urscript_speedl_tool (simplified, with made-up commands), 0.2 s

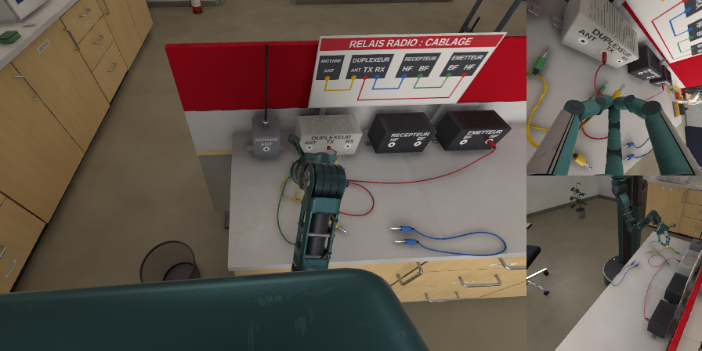R 181 528 444, 56 55 62, 83 -42 -37, 3, tips 0 -11 152, 6 4 150, -9 5 152. Base. Head 86 52. Camera 653, 0 79 61, 100 0 0

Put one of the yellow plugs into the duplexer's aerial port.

speedl(in_tool([0.029, -0.118, 0.075, 0.82, 0.47, -0.64]), a=5)
rq_move(255)
set_thumb([0.000, 0.000, 0.000])
set_index([0.000, 0.000, 0.000])
set_middle([0.000, 0.000, 0.000])
set_base([0.000, 0.000, 0.00])
set_head([0.00, 0.00])
